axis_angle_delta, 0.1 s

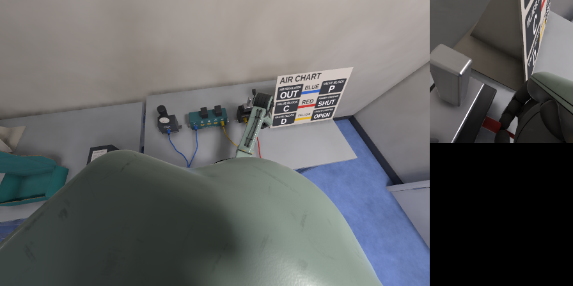R 622 116 884, -10 35 -93, 61 -72 -34, 0, tips 21 44 128, 25 66 131, 8 54 76, -13 52 68. Base. Camera 81 35 1617, 36 25 -90, 57 -82 0

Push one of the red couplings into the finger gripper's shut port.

position: 0.0 0.1 0.1; rotation: 0.07 -0.77 0.63 0.2; thumb: 0.1 -0.4 0.0; index: -0.1 0.7 -0.1; middle: 0.0 -0.1 0.9; ring: 0.0 -0.4 0.9
base: 0.0 0.0 0.0
